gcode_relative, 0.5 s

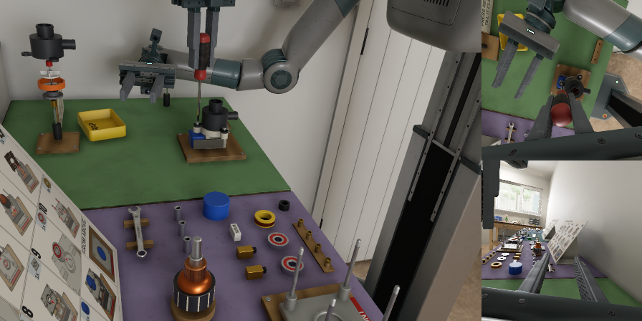R 654 -156 152, 26 97 0, 97 -26 0, 50. L 516 -180 219, 0 0 -100, -92 -38 0, 29. Base. Camera 734 712 484, -31 -82 -48, -95 30 10

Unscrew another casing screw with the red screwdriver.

T2 G91 G1 X1.4 Y-1.5 Z-0.8 A-0.4 B-0.1 C-61.0 S1.5
